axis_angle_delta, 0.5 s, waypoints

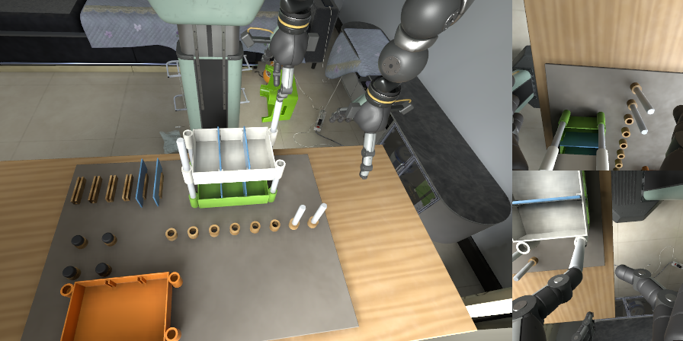R 284 161 1069, -4 -1 -100, -100 0 4, 35, tips 0 -25 143, 23 99 132, 0 27 146, -23 102 130. L 398 339 985, 0 0 -100, 100 0 0, 126, tips 0 89 136, 23 -88 138, 0 -88 138, -23 -88 138. Base. Camera 778 10 1458, -55 14 -82, 12 99 9

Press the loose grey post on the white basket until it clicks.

right position: 0.0 -0.1 -1.1; rotation: -0.31 0.92 0.23 0.8; gripper: 4.1; thumb: 0.0 -0.7 0.3; index: 0.0 0.4 -0.3; middle: 0.0 0.0 0.0; ring: 0.0 0.0 0.0
left position: 0.0 0.0 0.0; rotation: 0.94 0.35 -0.06 0.1; thumb: 0.0 0.0 -0.1; index: 0.0 0.0 -0.1; middle: 0.0 0.0 0.0; ring: 0.0 -0.1 0.0
base: 0.0 0.0 0.0
